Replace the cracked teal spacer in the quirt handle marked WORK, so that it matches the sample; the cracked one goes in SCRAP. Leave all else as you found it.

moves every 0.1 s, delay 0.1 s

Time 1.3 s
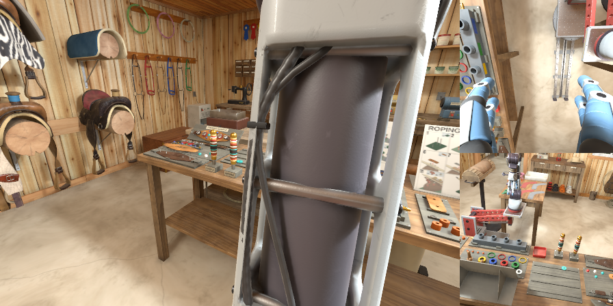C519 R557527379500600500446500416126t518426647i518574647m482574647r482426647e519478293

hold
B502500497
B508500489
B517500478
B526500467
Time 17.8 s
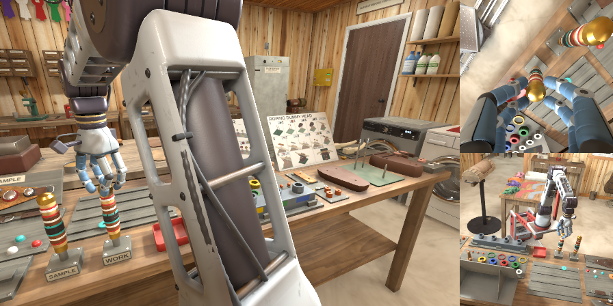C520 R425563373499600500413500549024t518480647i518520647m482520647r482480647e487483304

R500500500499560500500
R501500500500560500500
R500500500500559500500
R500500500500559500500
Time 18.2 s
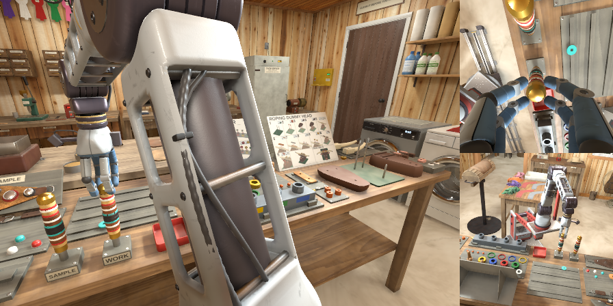C520 R425563373499600500483500599024t518480647i518520647m482520647r482480647e487483304

R500501500500560500500
R500500500500560500500
R500500500499559500500
R500500500499559500500
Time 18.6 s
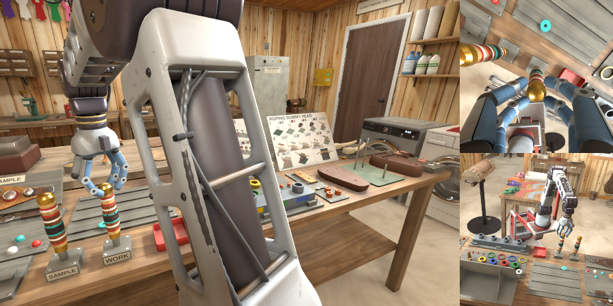C520 R425563373500600501567500575024t518480647i518520647m482520647r482480647e487483303

R500499500500559500500
R500500500500559500500
R500500500500560500500
R500500500500560500500t500501500
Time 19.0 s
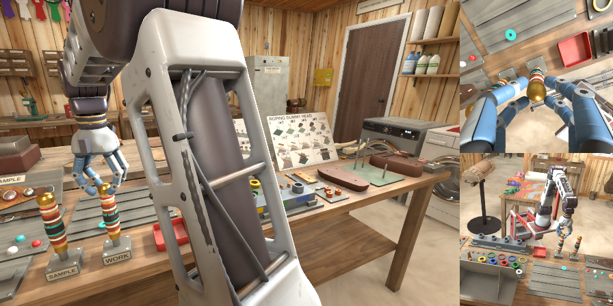C520 R425563373500600501600500495024t518480647i518520647m482520647r482480647e487483303

R499500500500546500500t500504500i500496500m500496500r500504500
R499500500499525500500t500505500i500495500m500495500r500505500
R500500500499510500500t500505500i500495500m500495500r500505500
Rt500501500i500499500m500499500r500501500
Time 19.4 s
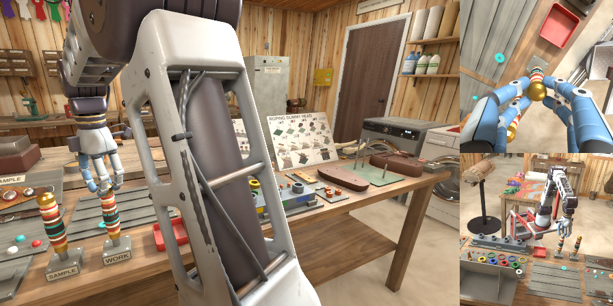C520 R425563373500600500582500443016t518484647i518517647m482517647r482483647e487483304

Rt500504498i500493497m500494497r500506497
Rt500509496i500486494m500487494r500513494
Rt500510495i500484493m500485493r500515493
R500499500500485500500t500507497i500489496m500490496r500510496
R500499500501461500500i500490496m500490496r500509497
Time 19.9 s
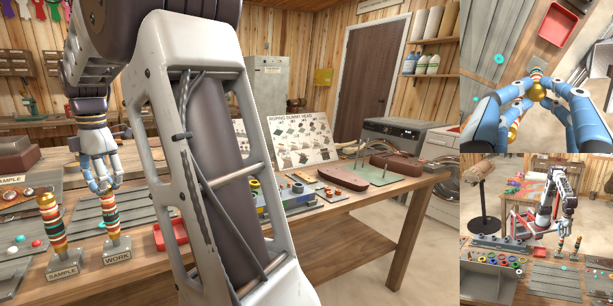C520 R425564373500600500581500442007t519489645i518512645m482512645r482489644e487483304

R500498500501446500500t500504498i500492497m500492497r500508497
R500498500500442500500
R500499500500441500500t499506498i500490496m500491497r500510497
R500499500500441500500t499507497i500488495m500489495r500511495
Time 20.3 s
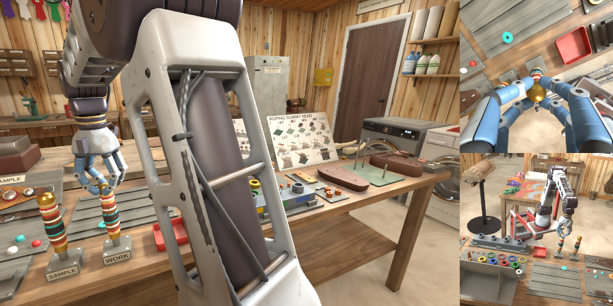C520 R425564373500600500600500509007t519489645i518512645m482511645r482489645e487483304

R499498500500441500500r500511495
R499498500500441501500
R500498500500441501500
R500498500501441500500r500510496
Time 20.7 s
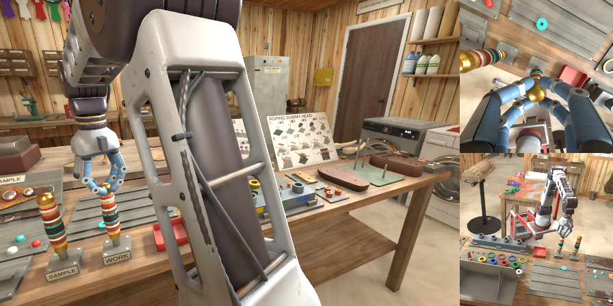C520 R425564373500600500556500583006t519490645i518511645m482511645r482489644e487483304

R500498500501441500500
R499498500500441500500
R499498500500441500500
R500498500500441500500
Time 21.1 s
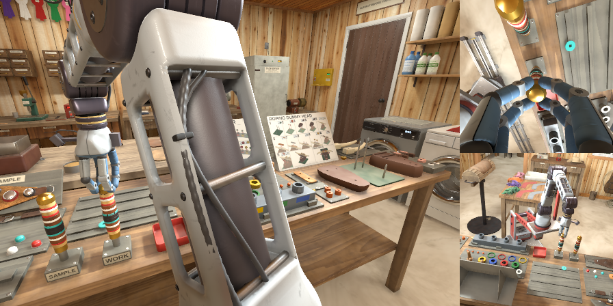C520 R425564373500600500472500596005t519489645i518511645m482511644r482489645e487483304

R500498500500441500500
R500498500500441500500
R500498500500441500500
R500498500500441500500
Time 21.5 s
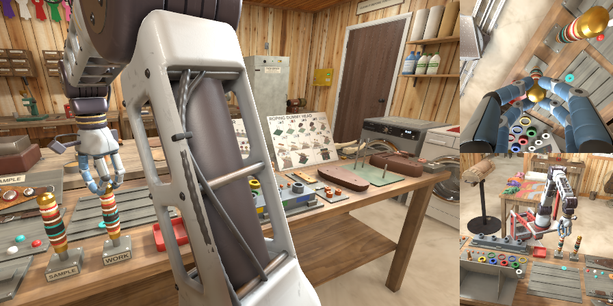C520 R425564373500600500408500539005t519489645i518511645m482510644r482489645e487483304

R500498500500441500500m500491496
R500498500500441500500
R500498500500442500500
R500498500500442500500
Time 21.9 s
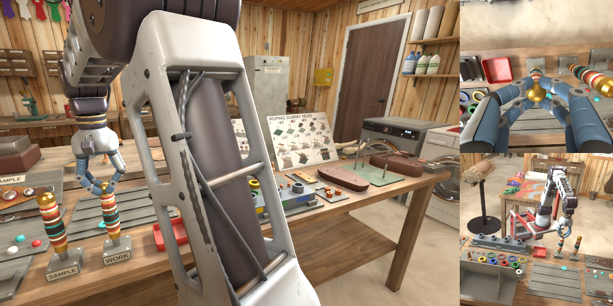C520 R425564373500600500412500453005t519489645i518511645m482510644r482489645e487483304

R500498500500441500500
R500498500500441500500
R500498500500441500500
R500498500500441501500t499506498i501490496r501510496
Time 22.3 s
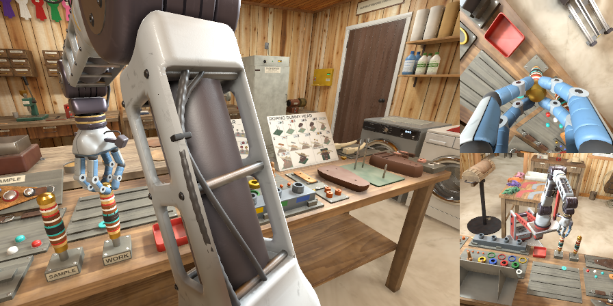C520 R425564373501600500480500402005t519489645i518511645m482510644r482489645e487483304

R500498500500453501500t500503499i500495498m500496498r500505498
R500498500501472500500t500499500i500499500m500499500r500500501
R500499500501486500500i500501500m500501500r500499500
R500499500500493500500
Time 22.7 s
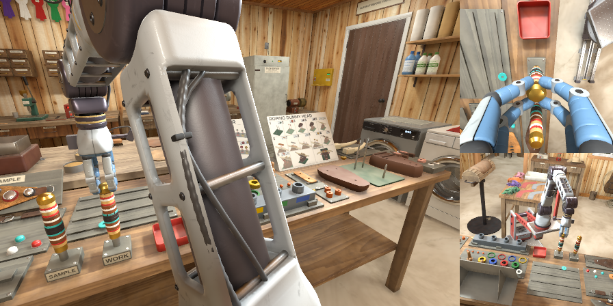C520 R425563373500600500545500411007t519489645i518512645m482511645r482489645e487483304

R500499500499512500500t500499499i500500499m500501499r500499499
R500499500499538500500t500498499i500501499m500501499r500499499
R500500500500554500500t500496500i500503500m500503500r500496500
R500500500500559500500i500503500m500503500
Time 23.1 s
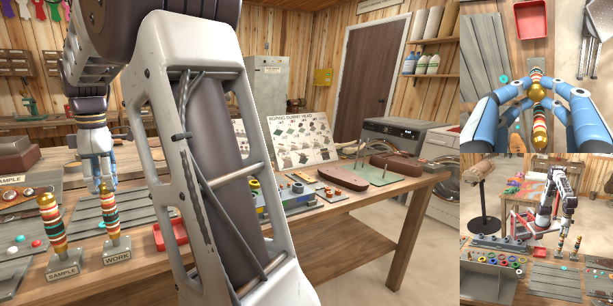C520 R425563373500600500526500404011t519487645i518513645m482514645r482487645e487483304

R500500500500560500500i500503500r500497500
R500500500499560500500t499500500
R500500500499559500500t500501500i500500499m500499500r500501500
R500500500499559500500t500499501i500501501m500501501r500499501
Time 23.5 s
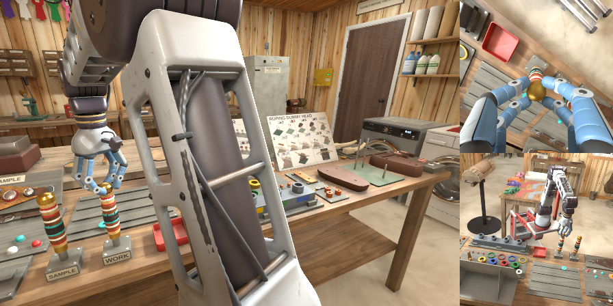C520 R425563373500600500442500419017t519484645i518517645m482516645r482484645e487483304

R500500500500560500500t500498501i500502501m500502501r500498501
R500500500500560499500
R500500500499559500500t499498501m500502501r500498501
R500500500499559500500i500502501m500502501r500498501
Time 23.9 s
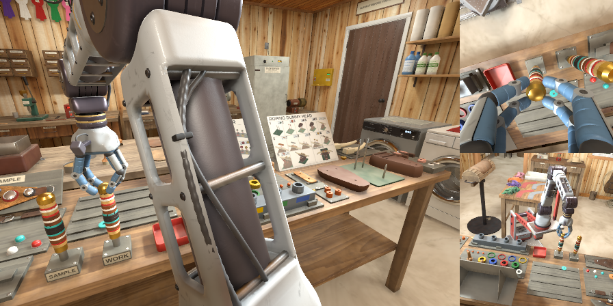C520 R425563373500600500400500495019t519483646i518518646m482517646r482483646e487483304

R501500500500560500500t500498501
R500500500500560500500t500499500
R500500500500559500500m500501500r500499500
R500500500500559500500
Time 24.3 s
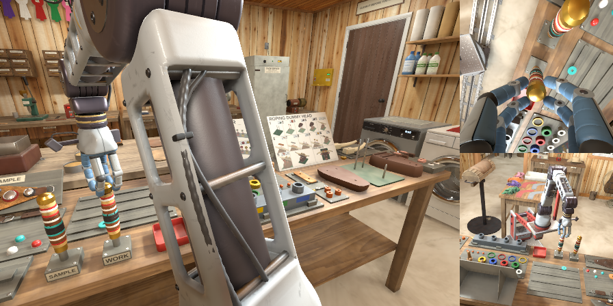C520 R425563373499600500434500575023t518481647i518520647m482519646r482481647e487483304

R500500500500559500500
R500500500499559500500
R500500500499560500500
R500500500500560500500
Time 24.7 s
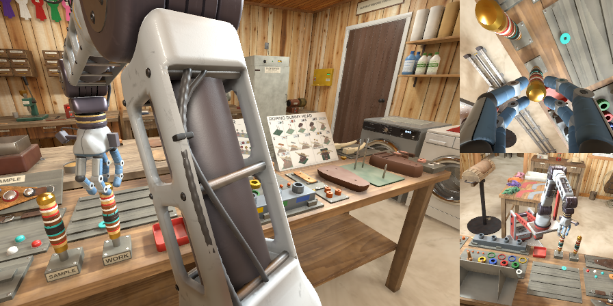C520 R425563373500600500516500599023t518480646i518520647m482520646r482480647e487483304

R500500500500559500500
R500500500500559500500
R500500500500560500500
R500500500500560500500
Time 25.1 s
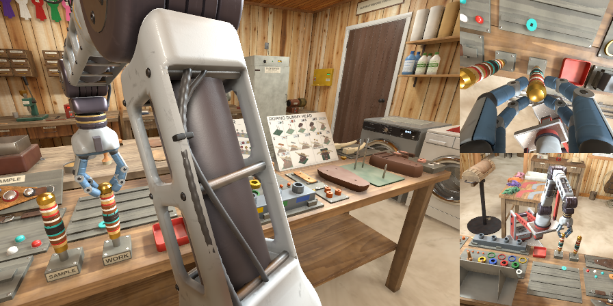C520 R425563373500600500587500549023t518480646i518520647m482520646r482480647e487483303

R500500500500559500500
R499500500499559500500i500499500
R499500500499546500500t500503500i500496500m500496500r500504500
R500500500500525500500t500505500i500495500m500495500r500505500
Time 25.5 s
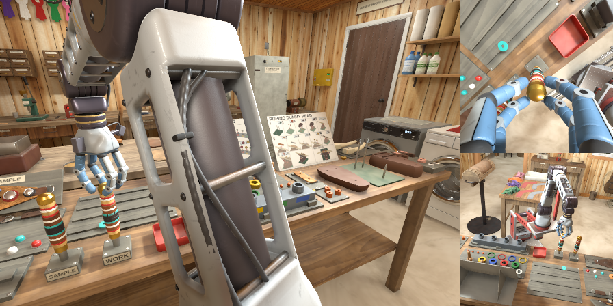C520 R425563373500600500593500463023t518480646i518520647m482520646r482480647e487483304

R501500499500510500500i500495500r500505500
R500500500t500504500i500496500m500495500r500505500
Rt500503499i500494498m500495498r500506498
R500500500t500506497i500489495m500490496r500510496
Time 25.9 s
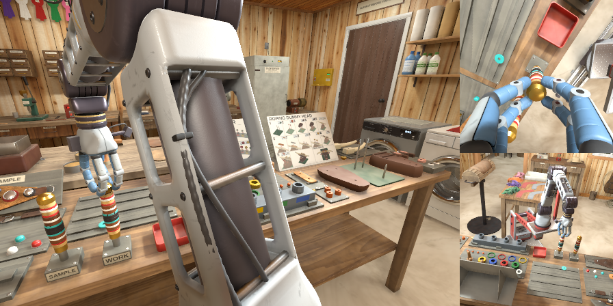C520 R425563373500600500581500442014t518485647i518515647m482515647r482485647e487483304

Rt500504498i500492497m500493497r500506497
R500499500500485500500t500505498i500492496m500492497r500507497
R500499500501461500500t500505498i500491496m500492497r500508497
R500499500501446500500i500490496
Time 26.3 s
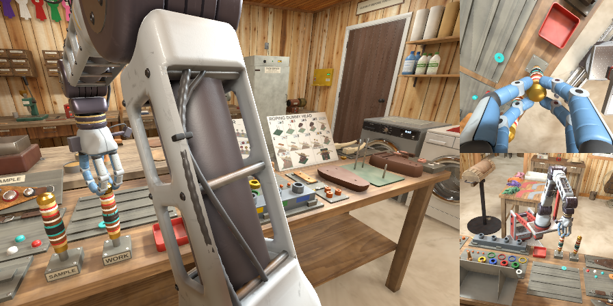C520 R425563373500600500586500449009t519488645i518512646m482512645r482488645e487483304

R500499500500442500500m500491496
R500499500500441500500t500506498i500489496m500490496r500510496
R500499500500441500500t500507497i500487495m500489495r500512495
R499498500501441500500i500487494m500488495
